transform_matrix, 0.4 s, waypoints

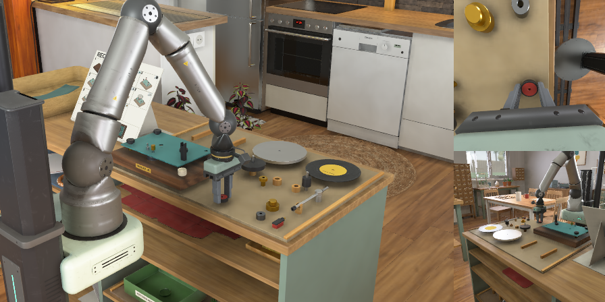R 430 -79 31, 0 0 -100, -100 0 0, 35. Base. Camera -681 -1052 784, 70 60 -38, 66 -75 1
matrix: -0.001 -1.000 0.001 0.430 -1.000 0.001 0.000 -0.079 0.000 -0.001 -1.000 0.031; gripper: 0.035
base: 0.000 0.000 0.000

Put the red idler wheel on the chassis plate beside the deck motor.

matrix: -0.001 -1.000 0.001 0.434 -1.000 0.001 -0.002 -0.039 0.002 -0.001 -1.000 0.095; gripper: 0.030
